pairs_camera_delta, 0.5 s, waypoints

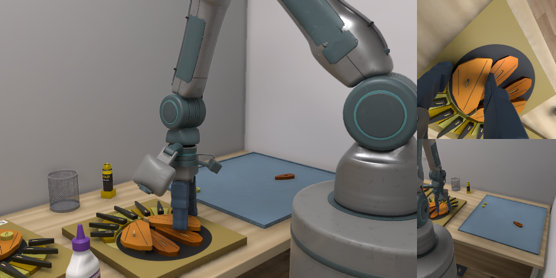R -61 187 1044, -2 99 14, -22 13 -97, 66. Base. Camera 472, 0 -97 -24

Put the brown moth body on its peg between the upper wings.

position x=+0 y=-7 z=-3 rotation rx=-0.3 ry=-0.2 rz=-0.3 grip=-1 | base forward=+0 left=+1 turn_left=+0.0
